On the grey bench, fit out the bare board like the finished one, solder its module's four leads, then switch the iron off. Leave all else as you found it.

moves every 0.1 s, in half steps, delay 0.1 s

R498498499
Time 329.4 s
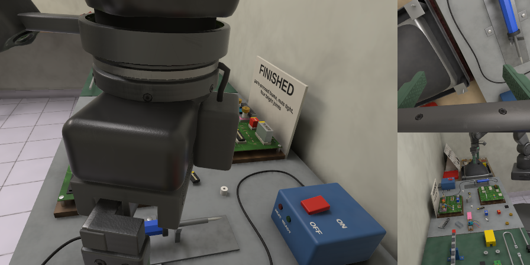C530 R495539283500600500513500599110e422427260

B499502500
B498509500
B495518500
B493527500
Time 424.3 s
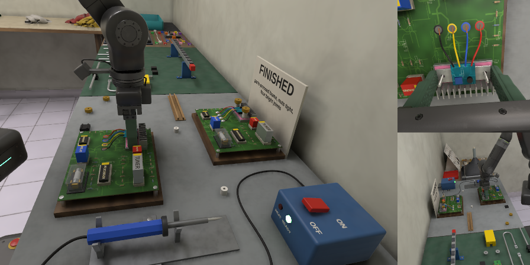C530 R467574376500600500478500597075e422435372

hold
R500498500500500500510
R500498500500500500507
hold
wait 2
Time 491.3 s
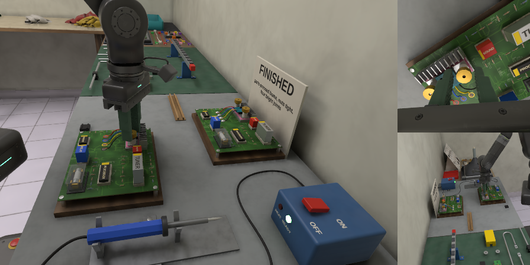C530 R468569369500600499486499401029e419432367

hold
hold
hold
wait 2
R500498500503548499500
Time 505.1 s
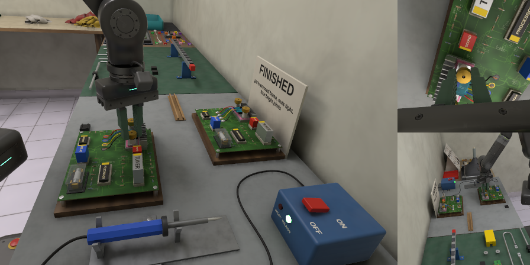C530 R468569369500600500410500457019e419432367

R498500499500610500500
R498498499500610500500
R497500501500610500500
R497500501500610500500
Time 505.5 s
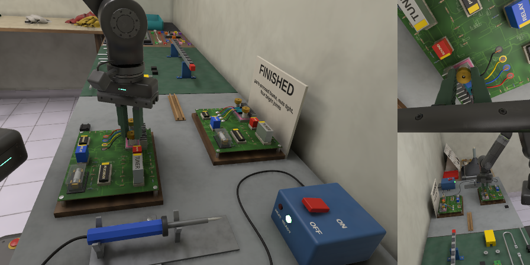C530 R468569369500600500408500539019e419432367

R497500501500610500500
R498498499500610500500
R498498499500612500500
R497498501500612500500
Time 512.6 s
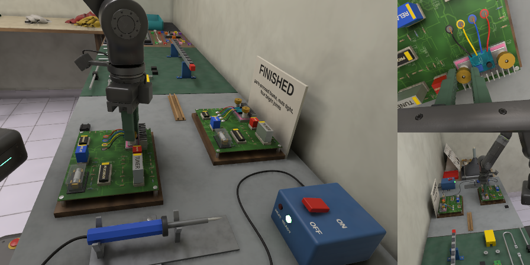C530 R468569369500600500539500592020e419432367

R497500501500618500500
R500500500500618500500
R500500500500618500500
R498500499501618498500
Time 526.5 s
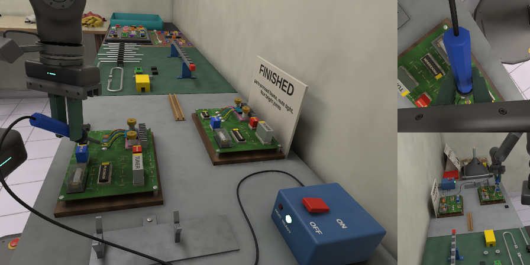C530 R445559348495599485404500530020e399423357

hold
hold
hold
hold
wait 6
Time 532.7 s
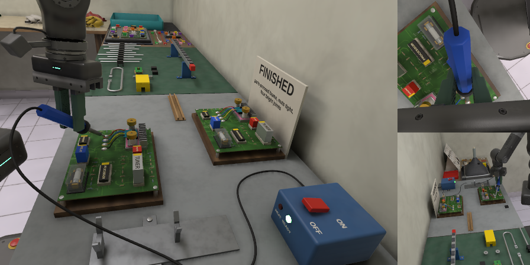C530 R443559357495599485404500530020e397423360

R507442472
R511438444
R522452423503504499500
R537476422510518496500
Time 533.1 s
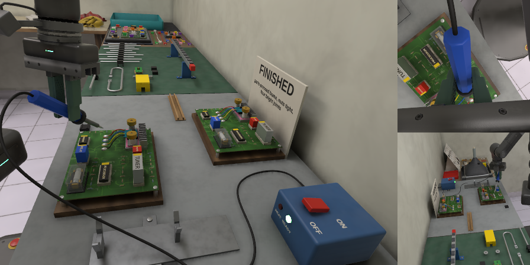C530 R445548348496599486405500530020e387420352

R549498436520532493500
R555512449524540488500
R556518457524544484500
R556520462524544482500
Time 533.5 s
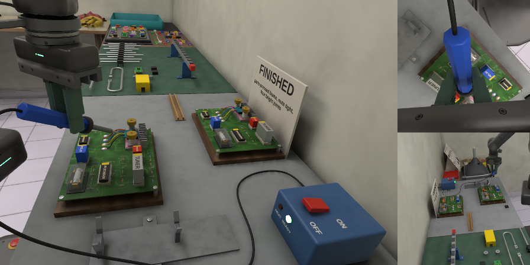C530 R456548335501600502415500553020e395422348

R558520463523544479500
R558518463521544478500
R558518463520542476500
R557518460517542472500
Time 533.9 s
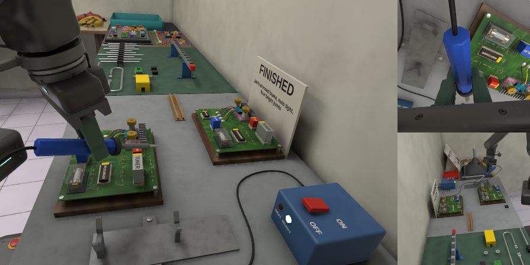C530 R470553325524596518441500580020e405425341

R557518458515544474500
R558520456513544473500
R556528457511540472500
R538550470506530479500
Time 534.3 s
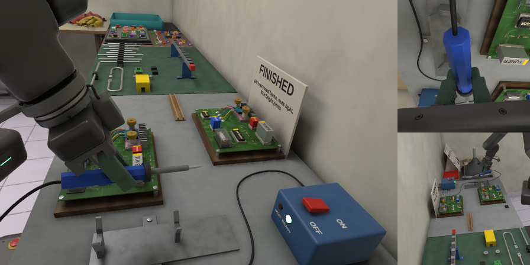C530 R482558317546588516467500594020e413429334

R522570483503518488500
R509570493502508494500
R501558498
R497538503
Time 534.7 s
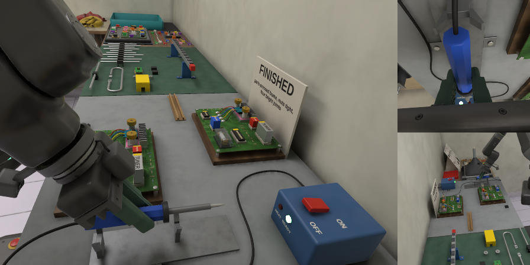C530 R487574313554583512478500598020e426437325

R497522503
R497510503
hold
R498498499
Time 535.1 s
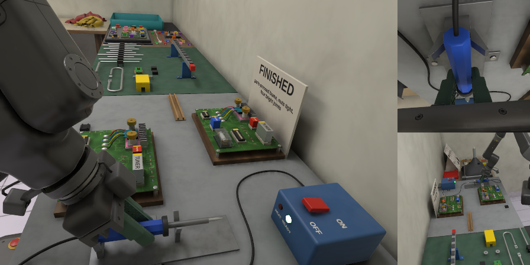C530 R487577313554583512478500598020e429439323

hold
R498498499500500500520
hold
hold
hold
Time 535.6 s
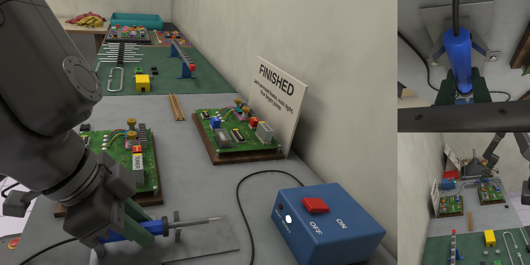C530 R486577313554583513478500597037e429439323

hold
hold
R499494502
R499466502
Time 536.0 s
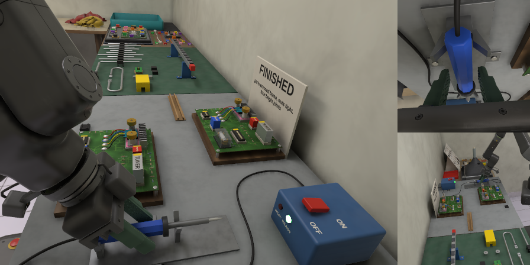C530 R487577313554583513478500598040e429439323

R501440503
R509440504499500504500
R522452504498500506500
R528458505497500507500
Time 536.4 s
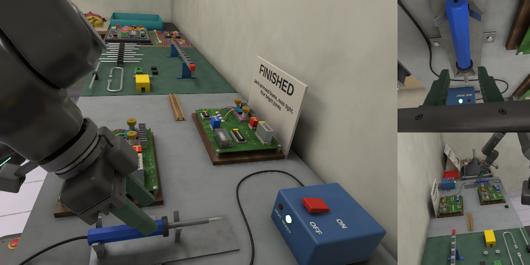C530 R490564313552585512478500597040e421432331

R533460504496500509460
R559470508496500516500
R589480509495500524500
R601488512493500528500
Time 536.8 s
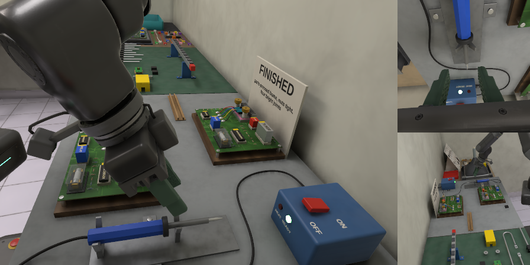C530 R502558315541591510477500597023e425434336

R603490511493502528500
R601488510493502528500
R599488511493500528500
R599488511492500527500
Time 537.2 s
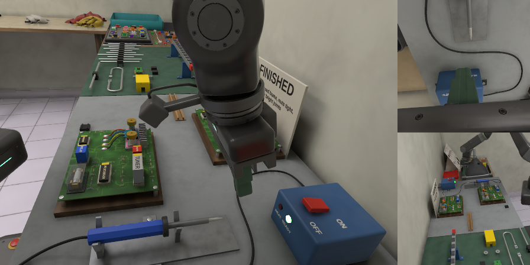C530 R528555317517598504478500597000e442445339

R599490511492500527500
R588504511495500524500
R570520508497500518500
R537534504498500510500
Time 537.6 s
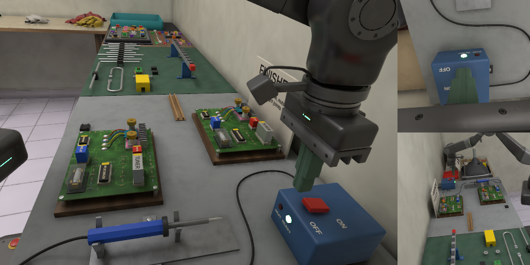C530 R546558319500600500478500597000e460465341

R508542501
R497534501
R498524499
R500514500
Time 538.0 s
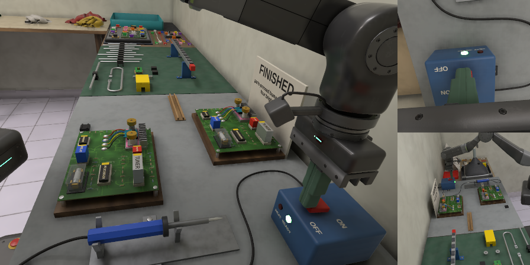C530 R546565319499600500478500598000e464470341

hold
hold
R499478502
R495448502
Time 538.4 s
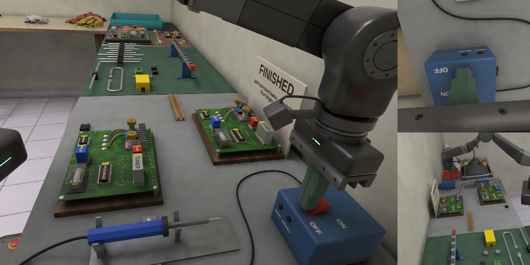C530 R546563319499600500478500598000e463470341

R477422504
R457416506500500500540
R440422511500500500540
R431434511500500500540
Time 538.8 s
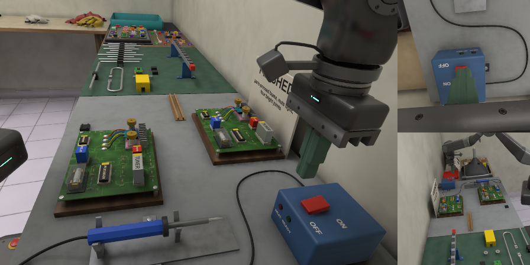C530 R538547321500600500478500598000e453456343

R437448512500498500540
R450460508500498500540
R473478504500500500530
hold
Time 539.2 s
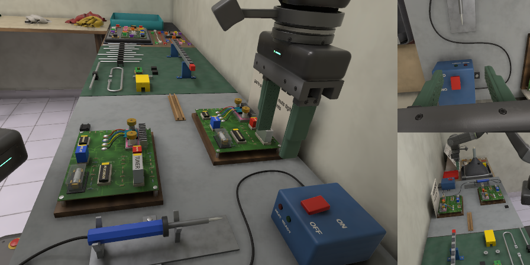C530 R527538323500600500477500597070e443446344

hold
hold
hold
hold
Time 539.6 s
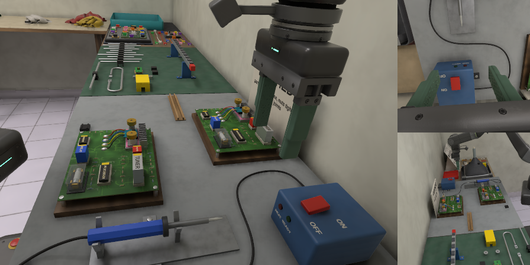C530 R528538323500600500477500597070e443446344

hold
hold
hold
hold
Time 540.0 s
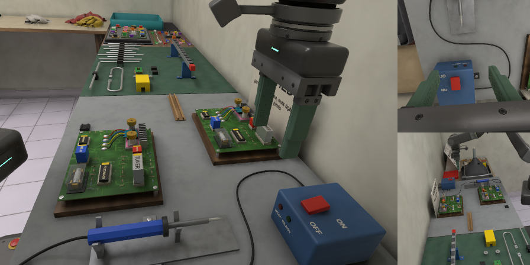C530 R528538323500600500477500597070e443446344

hold
hold
hold
hold
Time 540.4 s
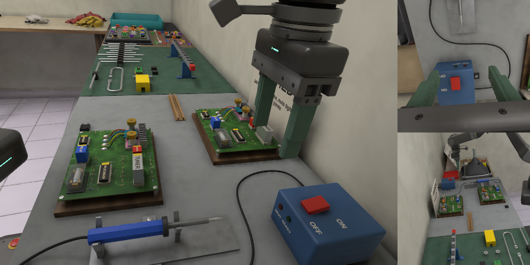C530 R528538323500600500477500597070e443446344

done
